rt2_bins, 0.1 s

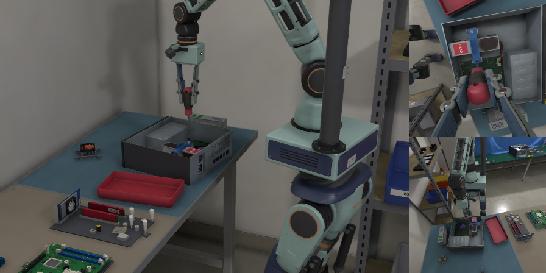R 488 29 257, 0 0 -100, 98 22 0, 29. Base. Camera -775 1574 945, 56 -73 -38, -79 -61 0

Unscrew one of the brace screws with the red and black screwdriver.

0 128 128 128 128 128 169 219 128 128 128
